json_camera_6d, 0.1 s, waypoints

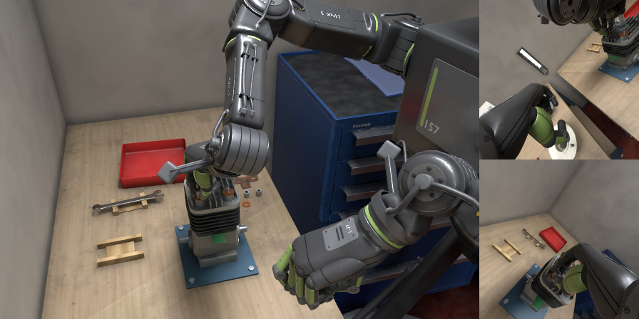R -73 57 796, -9 70 71, -44 -67 60, 4, tips 13 37 123, 24 55 125, 6 57 125, -10 43 56, -22 41 51. L 102 177 572, 0 82 57, 100 1 -1, 18, tips 17 -23 106, 17 -70 108, 6 -44 74, -10 -40 66, -21 -39 60. Base. Camera 706, 0 -82 -57
{"right": {"position": [-0.073, 0.057, 0.796], "rotation": [-0.896, 0.258, -0.362, -0.436, -0.667, 0.604], "gripper": 0.004, "thumb": [0.013, 0.037, 0.123], "index": [0.024, 0.055, 0.125], "middle": [0.006, 0.057, 0.125], "ring": [-0.010, 0.043, 0.056], "little": [-0.022, 0.041, 0.051]}, "left": {"position": [0.102, 0.177, 0.572], "rotation": [0.011, -0.571, 0.821, 1.000, 0.006, -0.009], "gripper": 0.018, "thumb": [0.017, -0.023, 0.106], "index": [0.017, -0.070, 0.108], "middle": [0.006, -0.044, 0.074], "ring": [-0.010, -0.040, 0.066], "little": [-0.021, -0.039, 0.060]}, "base": [0.000, 0.000, 0.000]}

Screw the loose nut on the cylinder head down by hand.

{"right": {"position": [-0.073, 0.057, 0.797], "rotation": [-0.934, 0.210, -0.290, -0.351, -0.691, 0.631], "gripper": 0.000, "thumb": [0.019, 0.049, 0.120], "index": [0.022, 0.048, 0.122], "middle": [0.006, 0.051, 0.122], "ring": [-0.010, 0.043, 0.056], "little": [-0.021, 0.041, 0.051]}, "left": {"position": [0.102, 0.176, 0.573], "rotation": [0.012, -0.569, 0.822, 1.000, 0.006, -0.010], "gripper": 0.018, "thumb": [0.017, -0.023, 0.106], "index": [0.017, -0.070, 0.108], "middle": [0.007, -0.044, 0.073], "ring": [-0.010, -0.040, 0.066], "little": [-0.021, -0.039, 0.060]}, "base": [0.000, 0.000, -0.001]}
